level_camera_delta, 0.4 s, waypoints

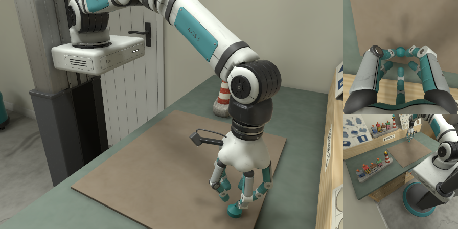R 145 403 434, 0 100 0, 95 0 32, 41, tips 0 -29 147, 27 -9 146, 17 23 147, -16 22 147, -27 -9 147. Base. Camera 1292, 0 44 90, 100 -1 0

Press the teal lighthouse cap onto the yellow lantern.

R501540501500500500495t500504500i497500500m498497500r502498500l503502500 B500500500
